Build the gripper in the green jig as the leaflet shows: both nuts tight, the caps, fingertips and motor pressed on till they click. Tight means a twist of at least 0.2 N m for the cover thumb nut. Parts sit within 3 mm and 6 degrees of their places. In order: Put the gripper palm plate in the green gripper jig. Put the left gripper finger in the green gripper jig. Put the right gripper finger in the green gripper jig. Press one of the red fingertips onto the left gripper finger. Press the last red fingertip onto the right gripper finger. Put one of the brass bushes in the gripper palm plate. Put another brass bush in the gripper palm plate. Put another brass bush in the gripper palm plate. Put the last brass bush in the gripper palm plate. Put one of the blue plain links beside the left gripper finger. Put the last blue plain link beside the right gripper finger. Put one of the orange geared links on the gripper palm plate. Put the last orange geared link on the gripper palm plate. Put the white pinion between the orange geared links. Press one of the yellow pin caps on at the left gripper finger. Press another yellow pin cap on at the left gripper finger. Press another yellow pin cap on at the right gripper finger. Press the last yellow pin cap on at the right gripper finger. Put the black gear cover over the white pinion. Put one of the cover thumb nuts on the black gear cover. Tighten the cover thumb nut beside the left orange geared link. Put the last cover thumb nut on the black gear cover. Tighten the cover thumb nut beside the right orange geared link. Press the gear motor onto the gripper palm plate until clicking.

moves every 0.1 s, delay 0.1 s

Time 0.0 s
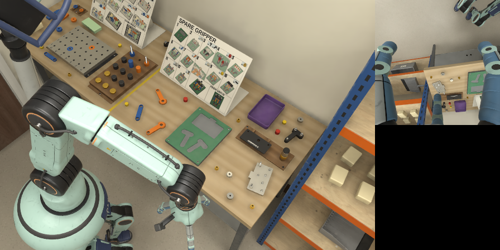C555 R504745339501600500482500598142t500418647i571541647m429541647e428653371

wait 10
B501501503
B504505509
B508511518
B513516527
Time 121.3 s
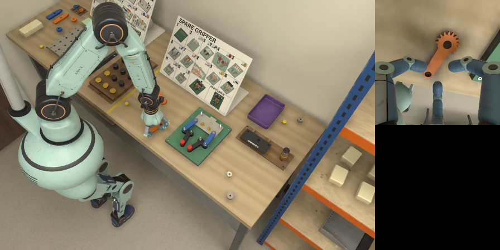C555 R467821467500600500559500419040t500472632i524514632m476514633e444675467

R502519502
R501514502
R500504501
hold
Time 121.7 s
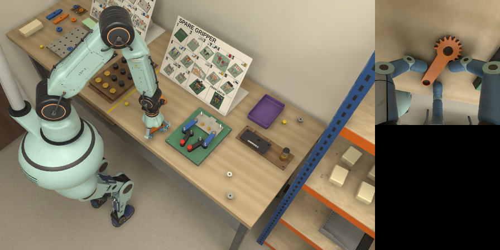C555 R468827467500600500559500419040t500472632i524514632m476514632e448679469

hold
hold
Ri501500501
Rt500512500i490494500m510494500
hold
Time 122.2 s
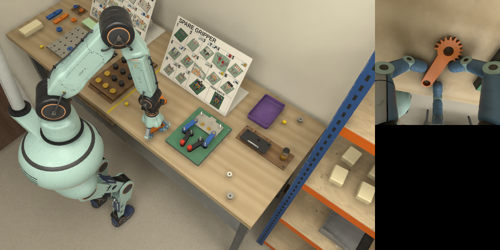C555 R467827467500600500559500419040t500472632i524514632m476514632e448679469

Rt500504500i495497500m505497500
Rt500499498i500499498m500499498
Rt500501497i499498496m502497496
Ri499498497m501497497
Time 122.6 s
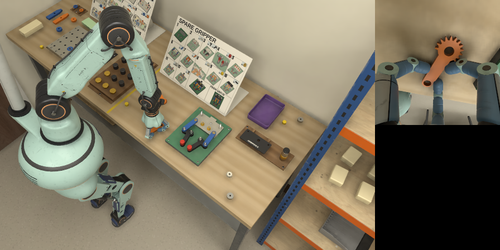C555 R467827467500600500559500419028t500477632i518511632m482512632e448679469

Rt500505499i497497499m503497499
Ri498497500
R501492500
R502479500t500504498m502496498
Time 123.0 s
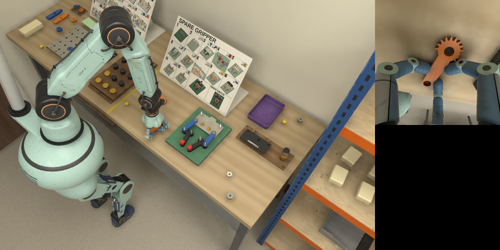C555 R467826468500600500559500419026t500478632i517511632m483511632e448679469

R513468499500498500500
R533465498500497500500
R552472496500496500500
R565485496500495500500
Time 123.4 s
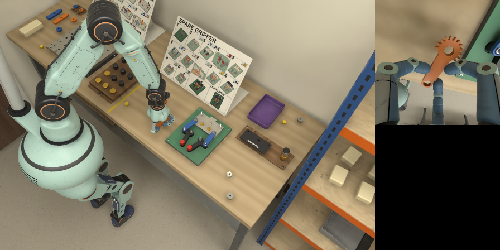C555 R477813467500600500562500421026t500478632i517511632m483511632e441672466

R571495496500495500500
R570498496500496500500
R557501497500497499500i499496498m501496499
R540507498500498499500
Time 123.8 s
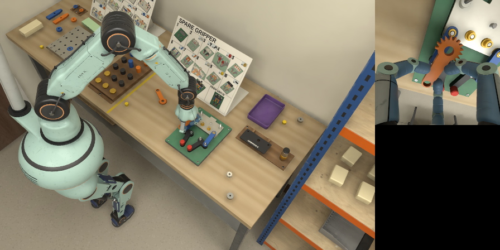C555 R507810465500600500567500426026t500478632i517511632m483511631e450679462

R522510499500499499500
R510507499500499499500
R502503500
hold
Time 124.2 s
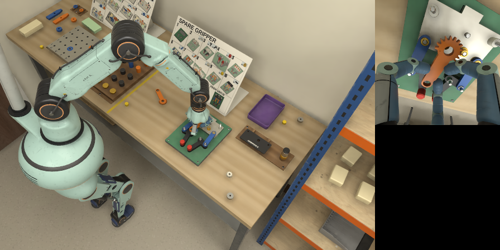C555 R515813465500600500568500427026t500478632i517511632m483511632e456687462

hold
hold
Ri500496499m500496499
hold
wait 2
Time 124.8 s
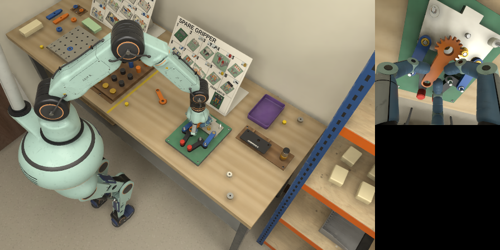C555 R515813465500600500568500427026t500478632i517510632m483511632e456686462

R499502500
R499504501
R500505501
R500505500
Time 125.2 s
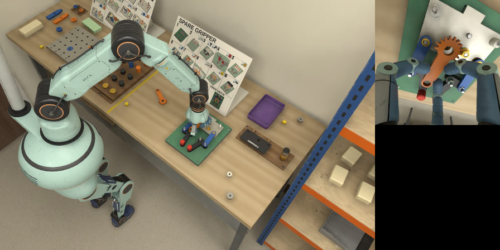C555 R515814465500600500568500427026t500478632i517510632m483511632e456687462

R499506500
R499506500
R500505499
R501504499
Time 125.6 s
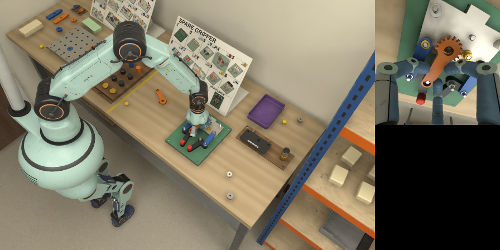C555 R515817465500600500568500427026t500478632i517510632m483511632e457688462

R501502500
R500501501
hold
R499501501
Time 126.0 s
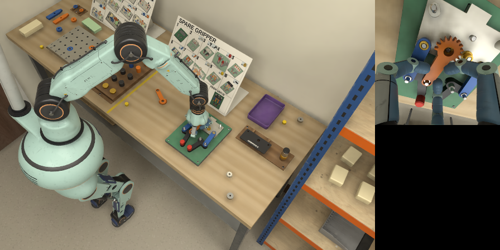C555 R515818465500600500568500427026t500478632i517510632m483510632e458689462

R500501500
hold
hold
R500496500
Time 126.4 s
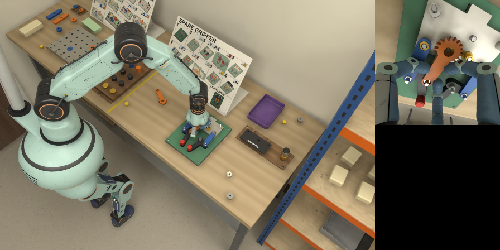C555 R515818465500600500568500427026t500478632i517510631m483511632e458689462

R500492500
R500493500
hold
hold
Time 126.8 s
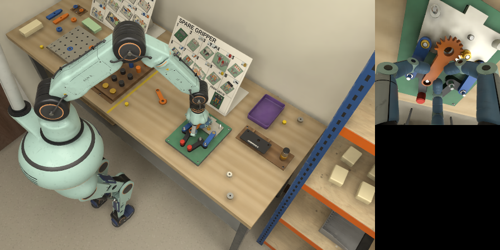C555 R515816465500600500568500427026t500478632i517510632m483510632e457688462

R500500500
hold
R500501500499500501500
R501502499498501502500
R500504499
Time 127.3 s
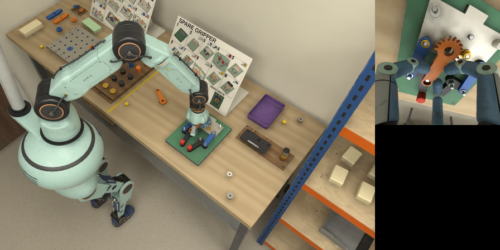C555 R515816465500600500568500427026t500478632i517510632m483510632e457688462

R500504499
R500503500
R501502500
R501502501
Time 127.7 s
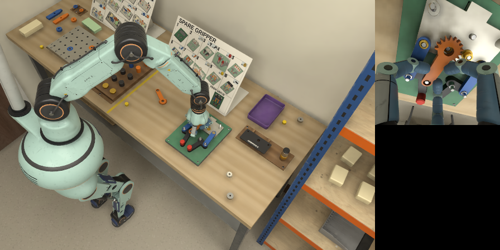C555 R515817465499600498568500426026t500478632i517510632m483510632e458689462

R500501501
hold
hold
R500500499
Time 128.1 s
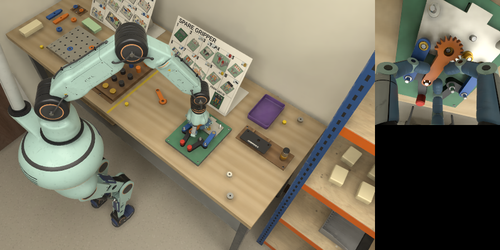C555 R515818465499600498568500426026t500478632i517510632m483510632e458690463

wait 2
Rt500504497i500497499m500497499
Rt500502499i500499500m500499500
Rt500499500i501500500m499500500
Rt500497500i503501500m497501500
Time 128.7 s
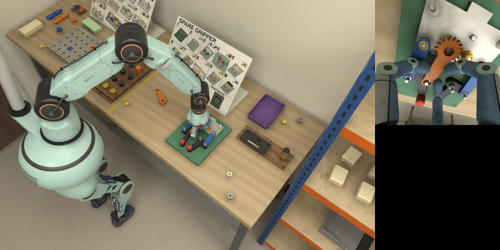C555 R515818465499600498568500426026t500478632i518510632m483511632e458690462

Rt500496500i504502500m496502500
Rm496502500
Ri503502500
hold
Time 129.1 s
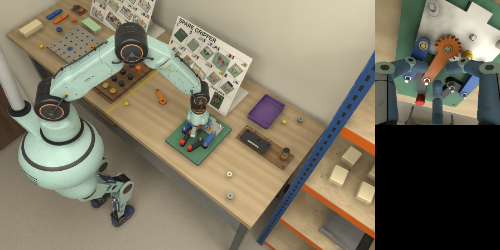C555 R515818465499600498568500426034t500474632i521512632m479512632e458690462

hold
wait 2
R498489503t500497500i502501500m498501500
R493478509500498500500t500497501
R482479522500489500500i502501501m498501501
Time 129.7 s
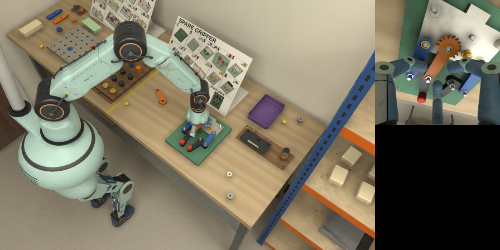C555 R514815466499600498568500427038t500472632i523513632m477513632e457688463

R471488536500478501500t500500501
R464495546501471500500t500501500
R460498551501468500500
R459500552501467501500
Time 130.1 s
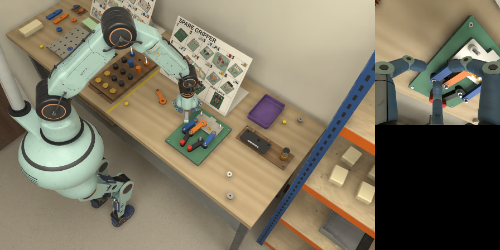C555 R501810482500600499589500454041t500472633i525514633m476514633e449680470

R460500551501467501500
R459500553502466500500
R459502551502467500500
R463510547501468501500
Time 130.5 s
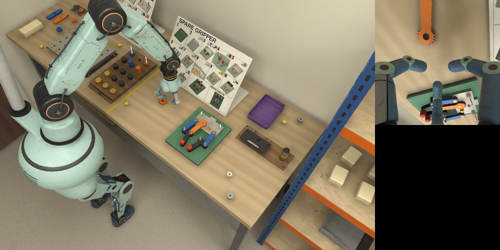C555 R483810505500600499600500503041t500472633i525514633m476514633e439676481

R469519540501471501500
R481525525501479500500
R493525509501488500500
R499516501
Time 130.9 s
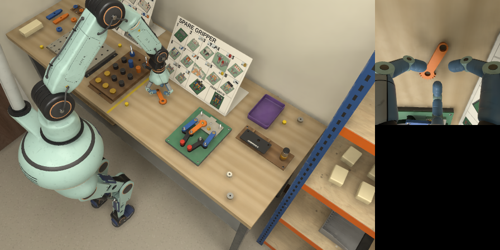C555 R472818519501600500592500539041t500472633i525514633m476514633e436680492

hold
R500500500500500500500
R500500500
hold
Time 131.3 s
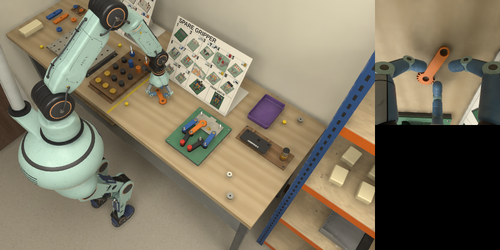C555 R472821519500600500591500541041t500472633i525514633m476514633e437682493

R500502500
R500511501500501500500
R501519502500502500500
R501514502
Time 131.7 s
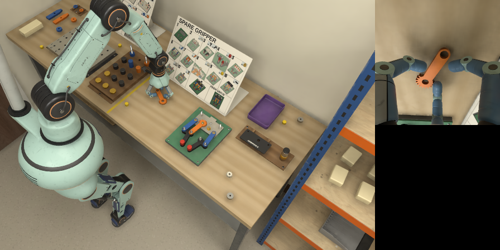C555 R472824519500600500591500541041t500472633i525514633m476514633e438684494

hold
R499501500
Rm499501500
Rt500506500i495497500m505497500
Rt500512500i490494500m510494500
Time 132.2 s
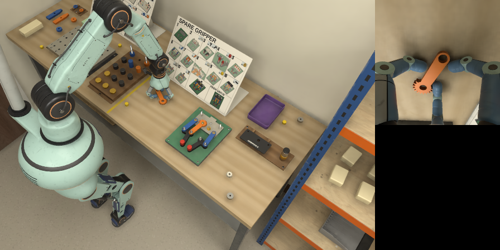C555 R472826520501600500592499540040t500472633i524514632m476514632e440686495

Rt500506500i495497500m505497500
Rt500500499i498499499m502499499
Rt500501497i498497496m502498496
Ri498497497m502498497
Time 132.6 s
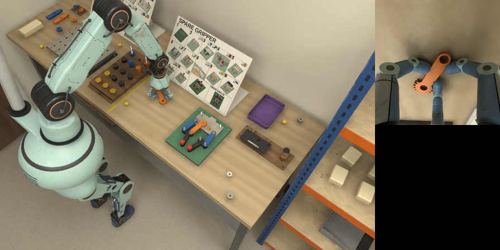C555 R472826520500600500592500540028t500478633i519512633m481511633e440686495

Rt500504498i497497498m503497498
Rt500504499i498498500
R500497500m502497500
R500486500i498497499
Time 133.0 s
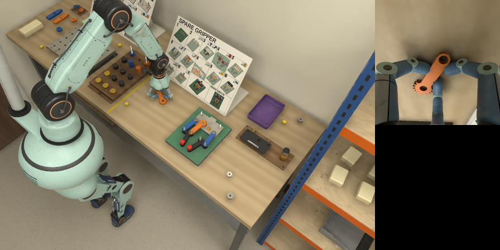C555 R472827520500600500592500540026t500478631i517511631m483511631e440687496

R501473499500498500500
R504464495500487500500
R509462489500474500500
R522469473500462501500
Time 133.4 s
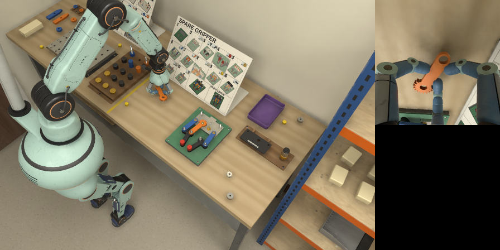C555 R473816519501600500588499547026t500478632i517511631m483511632e436680491

R535478457500453501500
R542489449500450500500
R544497447500450500500
R543500447499451500500t500504498i499496499m500496499
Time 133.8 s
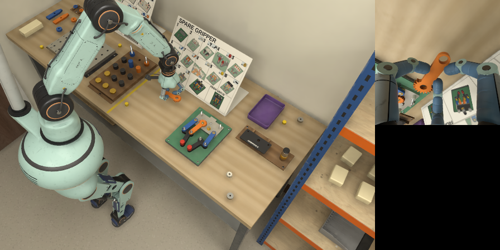C555 R486806503500600501541499591026t500478632i517511631m483511632e438674480

R544501446499450499500
R544501447500450499500
R543501447500451499500
R541503450499453499500
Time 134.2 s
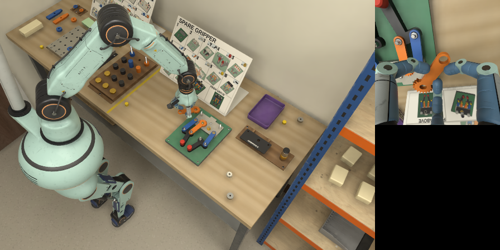C555 R505806479500600501468499595025t500478632i517510631m483510632e448679468

R537507454499457499500
R525514470499470499500
R512519486500485499500
R505515496500493499500
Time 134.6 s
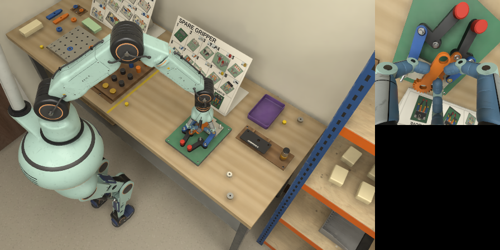C555 R520809461500600501420499560025t500478632i517510631m483510632e457687459

R501508499i500496499
hold
hold
hold
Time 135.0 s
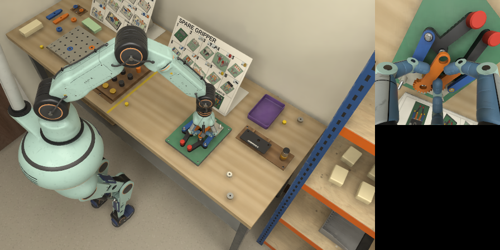C555 R521814459500600501416500555026t500478632i517510631m483510632e459690458

hold
R500502500
R500505500501500499500
R501506501502500498500
R501505500503500498500
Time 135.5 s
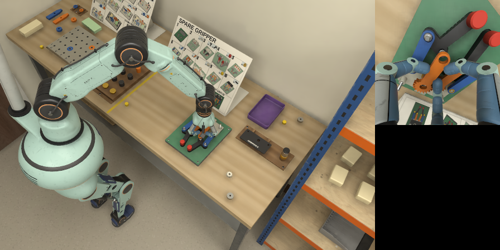C555 R521815459501600501417500555026t500478632i517510631m483510632e459690458

R500505499
R499506499
R500505500
hold
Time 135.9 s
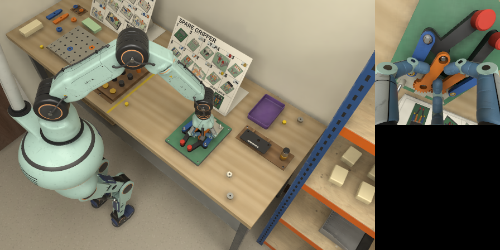C555 R521817459503600504416500555026t500478632i517510631m483510632e460691458

R501501501
R500501501
R499501501
R500501500
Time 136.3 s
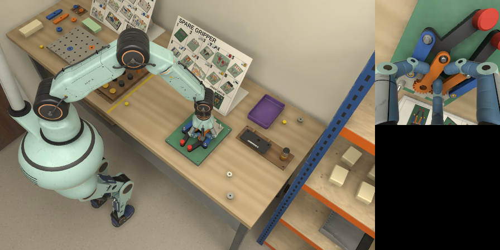C555 R521818460503600504417500555026t500478632i517510632m483510631e460691458

Ri497498498m503498498
hold
hold
hold
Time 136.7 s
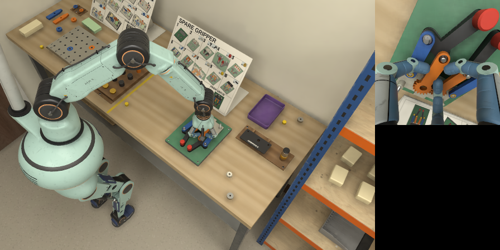C555 R521818460503600504417500555025t500478632i517510631m484511631e460691458

R499501499
hold
R501501500
hold
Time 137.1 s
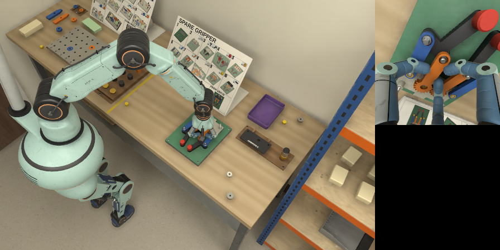C555 R521818459503600504417500555024t500478632i516511631m485511631e460691458

R500501501
hold
R499501500
hold
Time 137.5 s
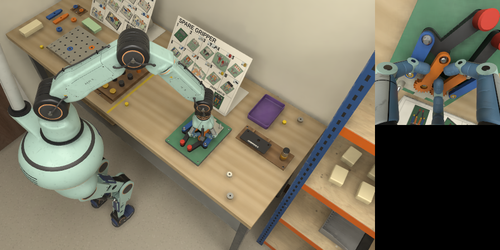C555 R521818460503600504417500555024t500478631i516511631m485511631e460691458

hold
R500501500
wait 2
Rt500503499i499498499m500498499
Rt500499500i502500500m497499500
Rt500497501i505502502m494501502
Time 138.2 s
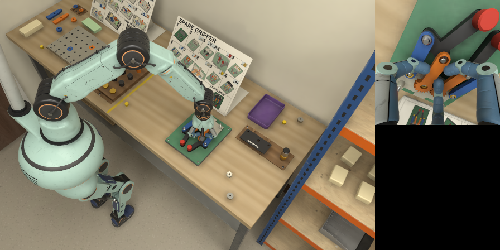C555 R521818460503600504416500555024t500478631i516511631m485511631e460691458

Rt500495501i507502502m493502502
Ri506502502m494503502
Rt500495502m497502501
Ri501501500
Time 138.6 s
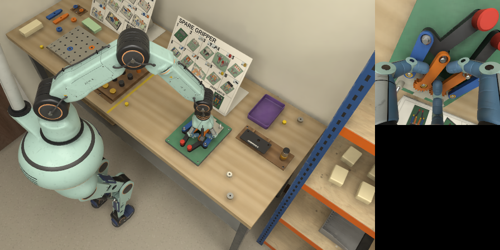C555 R521818460503600504416500555034t500476631i522513633m478512632e460691458

Rt500496503
Rt500496503
Rt500496503
hold
Rt500495503
hold
R503496498
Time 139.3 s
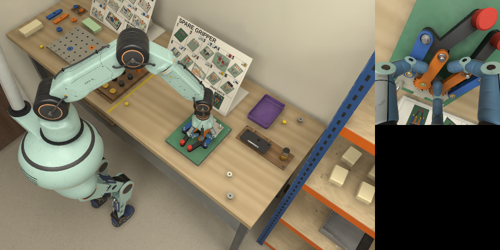C555 R521818460503600503417501555036t500475632i523513633m477513633e460691458

R505485494
R509480485500505501500t500497501
R515485474500517501500t500502499
R523493462500531502500t500503498
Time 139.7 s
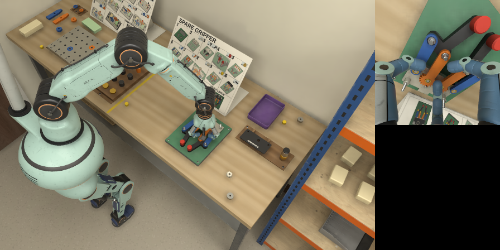C555 R523813457503600503418500558039t500470635i523513633m477513633e459689456

R530498452500542502500t500503498
R534500444499549502500
R534500442499549502500
R533503443499549501500
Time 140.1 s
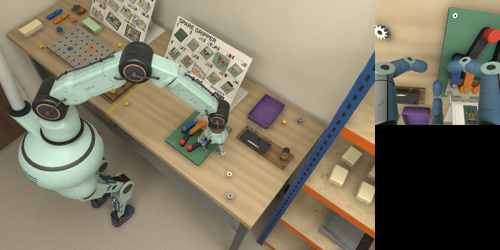C555 R535811437501600502464498593037t500473633i523514633m477513633e465697445

R530510448498547501500
R523516462498537501500
R513522479499523500500
R505520494499511499500
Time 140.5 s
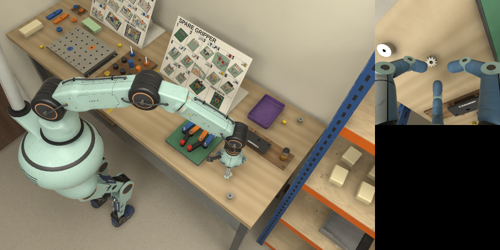C555 R548815415499600501530500595037t500473632i523514633m477513633e471715433

R501510499499504499500
hold
hold
hold
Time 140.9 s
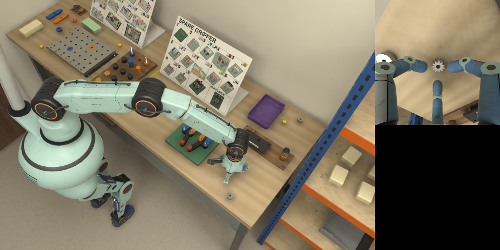C555 R549820413500600500540500592037t500473632i523514633m477513633e473720432

R500508501t500501500i498499499m502499499
R500515502t500503499i495497498m505497498
R500511501t500501500i498499499m502499499
Ri501500500m499500500
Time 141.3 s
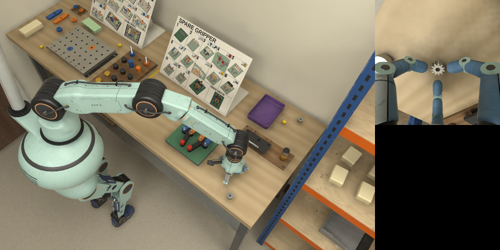C555 R549823413500600500539500592034t500474632i521513632m479512632e473722432

R499500500
Ri502501501m498501501
Rt500506500i496497501m505497501
R500501500t500501500i499499500m501500500
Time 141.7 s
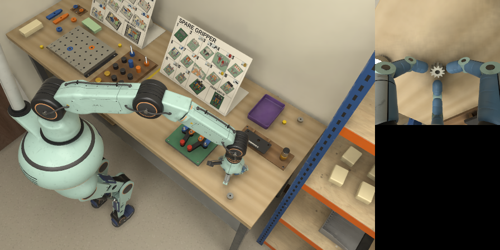C555 R549824413500600500539500592035t500474632i522513632m478512632e473722432

Rt500503499i496498498m504498498
Rt500504500i495498500m505497500
Rt500509500i496498500m504498500
Rt500503501i497498501m503498501
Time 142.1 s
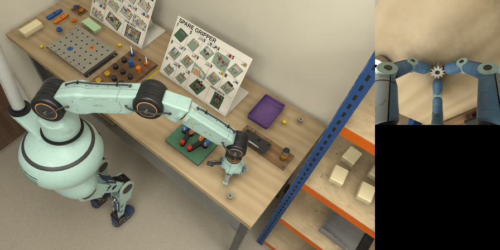C555 R549824413500600500539500592026t500478632i518510632m482510632e473722432

Rt500498500i500499500m500499500
Rt500499499i497498498m503498498
R500499500t500502498i496498497m505498497
R500489500
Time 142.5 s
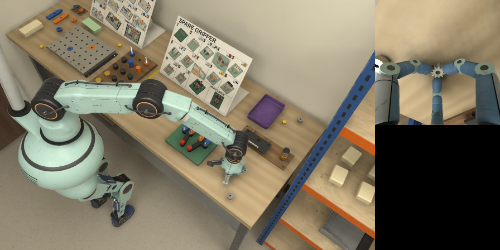C555 R549824413500600500539500592022t500481632i516509632m484508632e473722432

R499477503i495498498m505498498
R496467515t500503498i494497497m505497497
R492464529m506497497
R488475544500499500500t500504498i493496496m507497496
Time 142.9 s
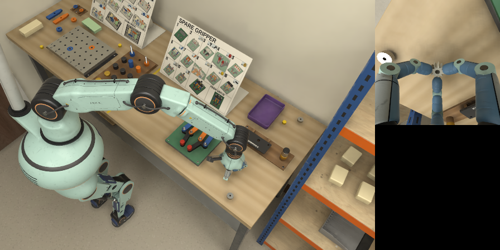C555 R548815416500600500539500592020t500482632i516509632m485508632e471714434

R484489554
R483497560
R483499560500499500500
R483499559
